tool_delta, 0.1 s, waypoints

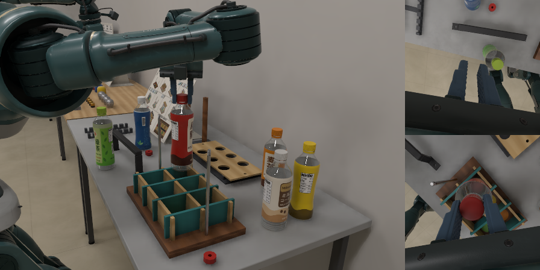R -51 219 916, 1 97 25, 100 0 -3, 31. L -350 150 1180, 10 98 14, 47 8 -88, 16. Base. Camera 1262, 1 33 94, 100 -2 0

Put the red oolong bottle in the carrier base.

R497499510501500499469 L500500500500500500500 B500500500
